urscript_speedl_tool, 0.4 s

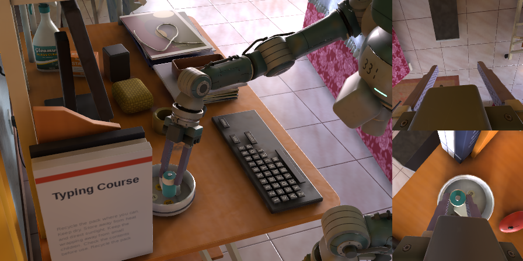R -20 777 827, -20 93 -30, -84 0 54, 32. L 236 749 455, 0 100 0, -34 0 94, 80. Camera 870, 3 61 79, 100 -5 0

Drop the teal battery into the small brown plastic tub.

speedl(in_tool([-0.116, 0.111, -0.108, -0.09, 0.02, 0.24]), a=5) # right
rq_move(255) # right
speedl(in_tool([0.000, 0.000, 0.000, 0.00, 0.00, 0.00]), a=5) # left
rq_move(0) # left
